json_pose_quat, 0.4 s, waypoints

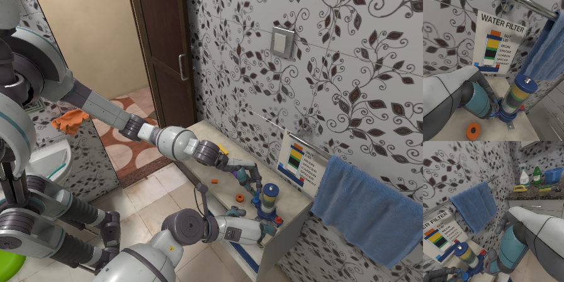R 658 -332 968, 55 53 -64, 70 -72 1, 29, tips 24 24 134, 24 92 136, 8 54 93. L 753 -152 837, 24 -67 -70, -92 -38 5, 0, tips 22 -47 152, 24 -71 154, 9 -56 78. Base. Camera 454 -675 1616, 18 73 -66, 96 -26 -3
{"right": {"position": [0.658, -0.332, 0.968], "rotation": [0.156, -0.840, -0.341, -0.393], "gripper": 0.029, "thumb": [0.024, 0.024, 0.134], "index": [0.024, 0.092, 0.136], "middle": [0.008, 0.054, 0.093]}, "left": {"position": [0.753, -0.152, 0.837], "rotation": [0.234, 0.772, -0.506, 0.306], "gripper": 0.000, "thumb": [0.022, -0.047, 0.152], "index": [0.024, -0.071, 0.154], "middle": [0.009, -0.056, 0.078]}, "base": [0.000, 0.000, 0.000]}

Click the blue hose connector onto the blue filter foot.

{"right": {"thumb": [0.024, 0.025, 0.134], "index": [0.025, 0.091, 0.136]}, "left": {"position": [0.753, -0.153, 0.818], "rotation": [0.234, 0.772, -0.506, 0.307], "gripper": 0.001, "thumb": [0.027, -0.073, 0.142], "index": [0.029, -0.045, 0.143]}}
